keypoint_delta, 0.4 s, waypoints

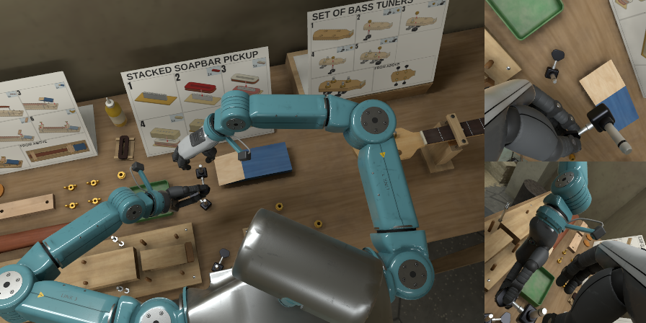R -114 993 387, 0 100 -1, -98 0 -21, 37, tips 15 21 124, 24 73 125, 7 73 125. L -108 1078 342, 92 13 37, 11 -99 6, 0, tips 16 -40 124, 24 -55 126, 6 -54 125. Base. Camera 1273, 0 93 36, 100 0 0

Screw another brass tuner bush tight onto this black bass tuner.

R500500500504501500496501499t500500500i500500500m500500500 L500499500500500500500500500t502484494i498509497m499506497 B499496500
